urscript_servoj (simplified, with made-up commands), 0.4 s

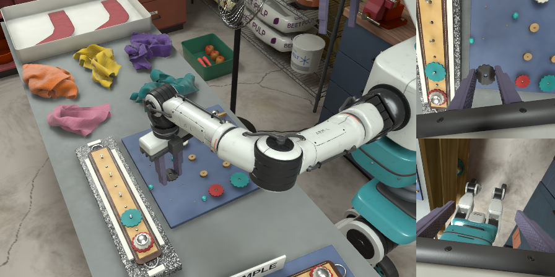R joints 118 22 -96 75 -48 105 -122, 425 -85 280, -29 12 -95, -2 -99 -12, 128. L joints 34 106 -40 90 103 -84 -1, 316 612 108, 1 0 -100, 14 -99 0, 40. Torso joints 358. Base. Camera -301 909 923, 59 -40 -71, -56 -83 0
right: servoj([2.0609, 0.3885, -1.6788, 1.3020, -0.8294, 1.8342, -2.1367])
right: rq_move(0)
left: servoj([0.5956, 1.8423, -0.7053, 1.5784, 1.7979, -1.4743, -0.0259])
left: rq_move(176)
set_torso([0.358])
set_base([0.000, 0.000, 0.0000])

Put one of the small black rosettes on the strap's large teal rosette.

left: servoj([0.5639, 1.7137, -0.6269, 1.1572, 1.7017, -1.5597, -0.3514])
left: rq_move(177)
set_base([0.000, 0.000, 0.0001])
